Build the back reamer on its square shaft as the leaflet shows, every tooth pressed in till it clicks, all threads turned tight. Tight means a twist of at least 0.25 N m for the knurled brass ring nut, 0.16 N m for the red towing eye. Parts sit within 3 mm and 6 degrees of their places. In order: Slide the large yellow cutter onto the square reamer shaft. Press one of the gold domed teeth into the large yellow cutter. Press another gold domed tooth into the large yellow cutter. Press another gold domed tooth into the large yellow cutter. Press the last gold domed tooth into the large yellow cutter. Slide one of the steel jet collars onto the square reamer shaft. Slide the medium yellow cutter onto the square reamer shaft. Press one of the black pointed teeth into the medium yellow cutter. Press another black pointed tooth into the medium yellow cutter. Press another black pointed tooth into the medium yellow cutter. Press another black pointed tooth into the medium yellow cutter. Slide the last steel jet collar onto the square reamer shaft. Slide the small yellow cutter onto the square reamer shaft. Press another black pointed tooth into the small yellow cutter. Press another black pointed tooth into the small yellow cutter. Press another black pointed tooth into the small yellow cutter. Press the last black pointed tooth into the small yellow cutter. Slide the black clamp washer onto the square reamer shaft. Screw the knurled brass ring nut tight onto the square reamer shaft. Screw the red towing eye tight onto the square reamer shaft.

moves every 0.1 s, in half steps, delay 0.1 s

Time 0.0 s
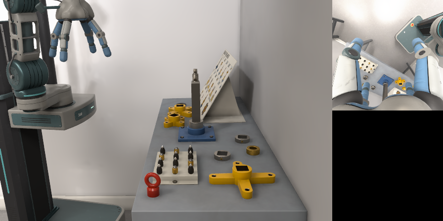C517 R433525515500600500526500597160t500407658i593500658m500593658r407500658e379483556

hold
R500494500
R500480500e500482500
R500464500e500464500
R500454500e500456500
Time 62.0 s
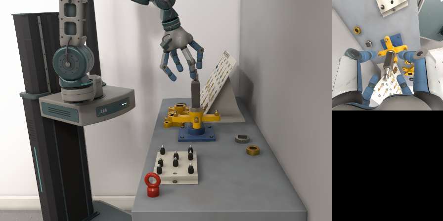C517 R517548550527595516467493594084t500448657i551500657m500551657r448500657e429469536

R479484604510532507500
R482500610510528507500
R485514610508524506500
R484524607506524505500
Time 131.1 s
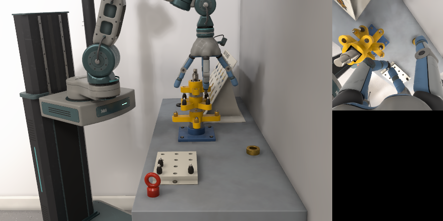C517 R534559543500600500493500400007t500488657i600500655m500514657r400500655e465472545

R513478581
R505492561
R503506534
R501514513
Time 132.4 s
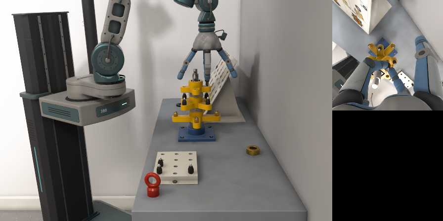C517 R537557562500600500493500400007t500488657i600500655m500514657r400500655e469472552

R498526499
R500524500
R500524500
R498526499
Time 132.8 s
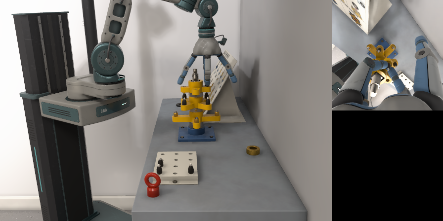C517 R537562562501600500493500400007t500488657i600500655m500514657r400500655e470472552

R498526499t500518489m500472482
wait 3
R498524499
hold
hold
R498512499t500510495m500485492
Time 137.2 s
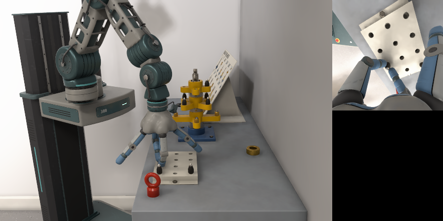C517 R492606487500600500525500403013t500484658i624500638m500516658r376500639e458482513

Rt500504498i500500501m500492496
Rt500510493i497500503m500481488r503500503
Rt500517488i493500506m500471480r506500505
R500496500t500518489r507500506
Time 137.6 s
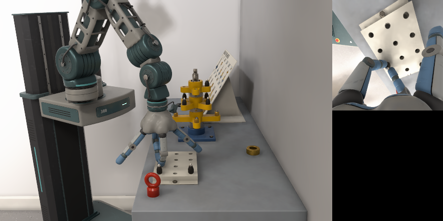C517 R492605487500600500525500403009t500486657i622500640m500513657r378500640e458482513

R500482500i493500505m500473482r507500505
R500468503500502500500i493500505r507500505
R505456516500504500500i493500505r507500505
R511448533500508500500i493500505r507500505
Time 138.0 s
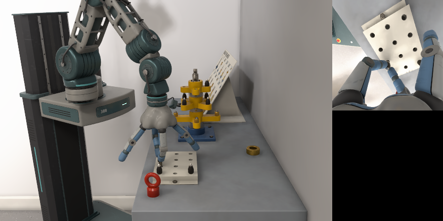C517 R492601488500600500524500403008t500486656i614500646m500513657r386500646e456480515

R516438553500514500500i493500505r507500505
R520430568500516500500i493500504r507500504
R523430578502518501500i493500504r507500504
R524434584502518501500i493500504
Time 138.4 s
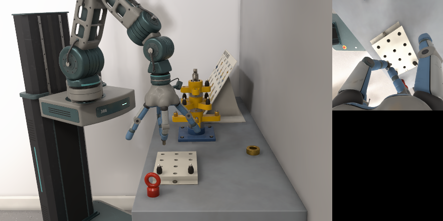C517 R496587500501600499514499401008t500486656i606500652m500513657r394500652e450474525

R525436585502518501500i493500504r505500503
R527438586502518501500
R527442589502518501500e478492531
R529446590502516501500
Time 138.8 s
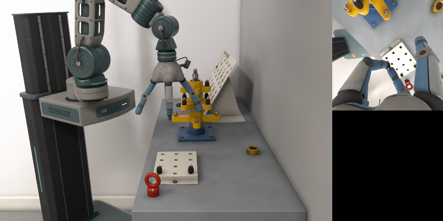C517 R502573518500600500500500400008t500486656i599500656m500513657r400500655e444470536

R528448592500516500500
R529450593500518500500
R530454595502518501500
R531456594502516501500
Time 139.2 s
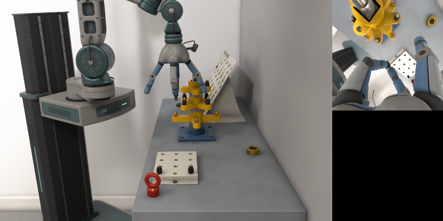C517 R508562538500600499487499401008t500486656i598500656m500513657r400500655e441469542

R532462592502516501500
R528470587500516500500
R522480572500512500500
R516490553503508500500
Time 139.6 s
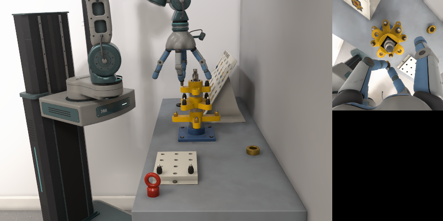C517 R514554558500600499475499403008t500486656i598500656m500513657r400500655e445469547

R510504527
R504514508
R500512500500500500500
hold
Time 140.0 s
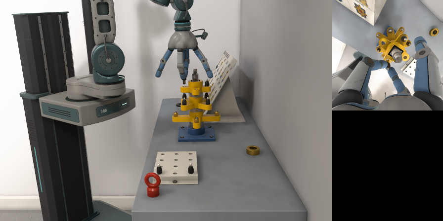C517 R516556563500600500473500404008t500486656i598500656m500513657r400500655e448469549

hold
hold
R498504499
R500508500
R499514502
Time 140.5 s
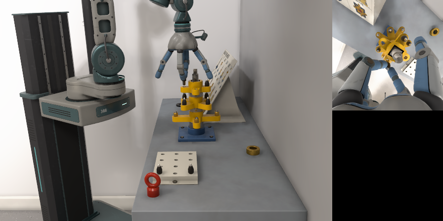C517 R516556563500600500473500404008t500486656i598500656m500513657r400500655e449469549

R499520502
R500524500
R500526500
R500524500
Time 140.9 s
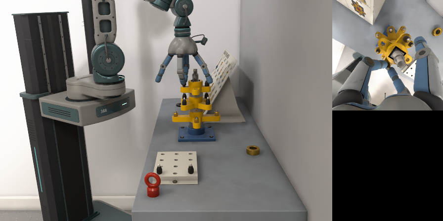C517 R516561563500600500473500404008t500486656i598500656m500513657r400500655e450469549

R500524500
R500526500
hold
hold
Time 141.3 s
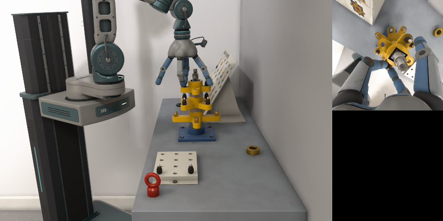C517 R516563563501600500473500404008t500487656i598500656m500513656r400500655e451469549

hold
R501522498
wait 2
R500512497t500512494m500480489
R500502497t500504498m500494497
R500500497t500499500m500501500
R498502499t500497500m500504500
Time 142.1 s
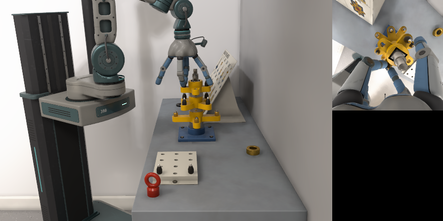C517 R516562563500600500473500404008t500486656i598500656m500513656r400500655e451469549

Rt500496500m500504500
hold
Rm500502500
R500494500i506500497m500502500r494500497
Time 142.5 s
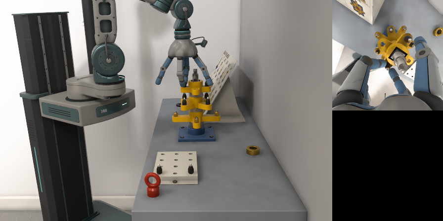C517 R516562563500600500473500404017t500482656i598500656m500517656r400500655e451469549

R500480500t500498501i515500491m500503501r487500492
R500464493500496500500i515500491m500503501r483500489
R498452472500488500500t500498501i514500490r485500489
R496456448500478500500t500498500i513500490m500502500r490500492
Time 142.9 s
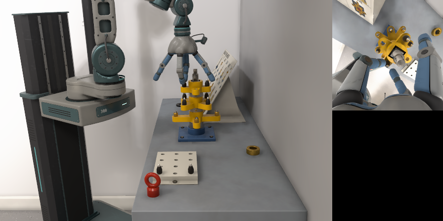C517 R516558562500600500474500403021t500480657i609500650m500520657r390500649e449469549

R493484421500462500500i511500491r493500494
R494512402500448500500t500499500m500501500r494500495
R495532398500444500500
R495540400498446499500
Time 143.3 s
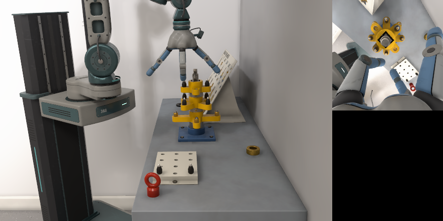C517 R514554547500600501500501400024t500478657i622500640m500522657r379500641e445469545

R496546403498446499500i501500499
R497550404497446500500
R499552406497448500500
R499552406498448499500
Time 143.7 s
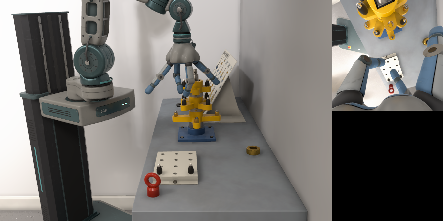C517 R513564526500600500540500408025t500478657i624500638m500522657r376500639e449470539

R499554406500448500500
R500556408500448500500
R503558411498448499500
R503558411498446499500
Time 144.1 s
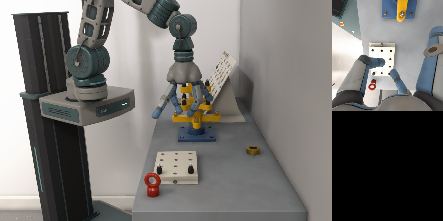C517 R513576505499600501572501430025t500478657i624500638m500522657r376500639e456474529

R503560411498446499500
R504562412498446499500
R505562417498444499500
R505560427498448499500
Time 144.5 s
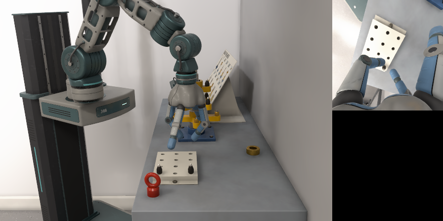C517 R514589486499600501593501464025t500478657i624500638m500522657r376500639e464482517

R505556449498462499500
R504550474498478499500
R504542491
R504532498498498499500t500504500m500496500
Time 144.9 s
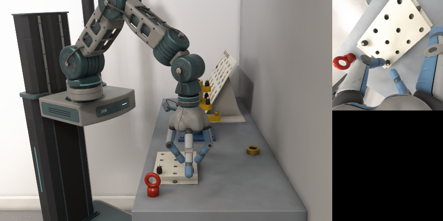C517 R514601475499600501600501492025t500478657i624500638m500522657r376500639e469491508

R502516501
R500506500t500504500m500496500
R500500500t500504500m500496500
Rt500504500m500496500
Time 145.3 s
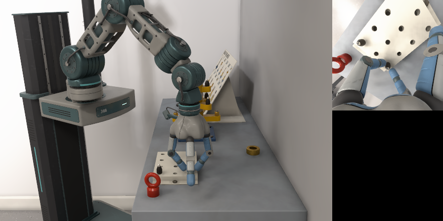C517 R514605474500600500600500493018t500482657i624500638m500518657r376500639e471493507

Rt500504500m500496500
Rt500505500m500495500
Rt500504498i499500501m500493497
Rt500511493i496500504m500482489r503500503
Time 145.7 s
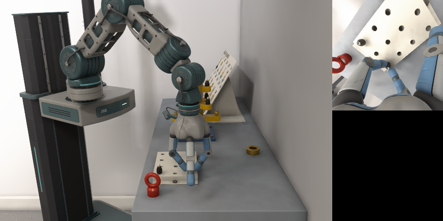C517 R514605474500600500600500493011t500485658i624500638m500515658r376500639e471493507

R500498500t500517488i493500505m500473481r506500505
R500482500t500518489i493500506m500472481r507500506
R498468506i493500505r507500505
R491462523i493500505r507500505
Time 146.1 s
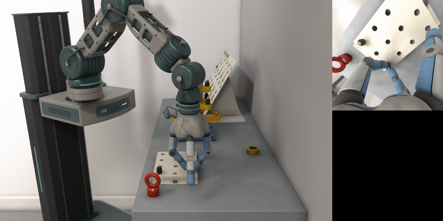C517 R515604474500600500600500493007t500487656i618500643m500513656r381500643e470492507

R484458543i493500505r507500505
R478452565i493500505r507500505e458458541
R474448580i493500505r507500505
R474446587i493500504r507500504
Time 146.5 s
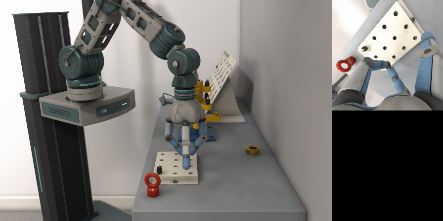C517 R512595483500600500600500493007t500487656i610500649m500513657r389500648e464485514

R476448591i493500504r507500504
R476448594i493500504
R478448592i493500503r506500503
R482448593
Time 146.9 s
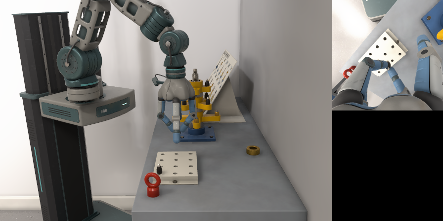C517 R506583502500600499600500493007t500487656i602500654m500513657r397500653e453475526

R484448594
R487450597r503500501
R491450597
R496450598
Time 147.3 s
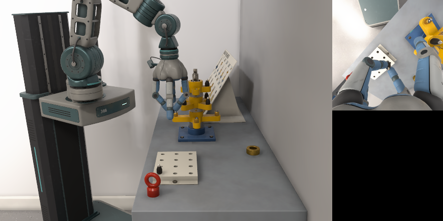C517 R502572522500600499600499493007t500487656i597500655m500513656r401500655e442470535

R499450598
R504452597
R511454597
R523456598
